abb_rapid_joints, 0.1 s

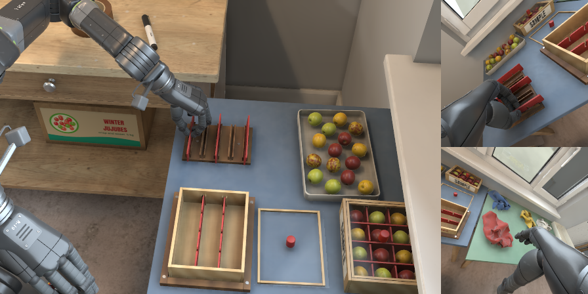R joints 126 32 -82 122 -97 100 -87, 429 -75 267, 0 0 -100, 100 -9 0, 96, tips 15 -12 123, 21 106 124, 4 106 125, -13 107 122, -28 104 102. L joints -38 76 43 127 51 -64 51, 409 441 41, 0 0 -100, -96 -29 0, 0, tips 15 -40 124, 21 -55 123, 4 -55 122, -10 -40 66, -21 -39 60. Torso joints 165. Camera 801 -382 1034, -24 61 -76, 93 36 0
T_ROB_R: MoveAbsJ [126.3,32.4,-81.6,122.4,-97.2,100.1,-87.1], vmax, fine, tool0;
T_ROB_R: g_MoveTo 96.0;
T_ROB_R: Set_thumb [15.0,-12.0,123.1];
T_ROB_R: Set_index [21.1,105.6,124.2];
T_ROB_R: Set_middle [4.0,106.3,125.3];
T_ROB_R: Set_ring [-12.5,106.7,121.6];
T_ROB_R: Set_little [-28.1,104.4,102.2];
T_ROB_L: MoveAbsJ [-37.9,76.5,42.8,127.0,51.1,-64.2,50.8], vmax, fine, tool0;
T_ROB_L: g_MoveTo 0.0;
T_ROB_L: Set_thumb [15.3,-40.1,123.5];
T_ROB_L: Set_index [20.7,-54.5,122.9];
T_ROB_L: Set_middle [4.2,-55.0,122.1];
T_ROB_L: Set_ring [-9.7,-40.4,66.3];
T_ROB_L: Set_little [-21.4,-39.4,59.6];
Set_torso [165.2];

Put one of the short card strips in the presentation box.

T_ROB_L: Set_thumb [16.2,-46.2,121.7];
T_ROB_L: Set_index [20.6,-51.6,121.8];
T_ROB_L: Set_middle [4.3,-52.6,120.9];
T_ROB_L: Set_ring [-9.8,-40.6,66.3];
T_ROB_L: Set_little [-21.4,-39.6,59.7];
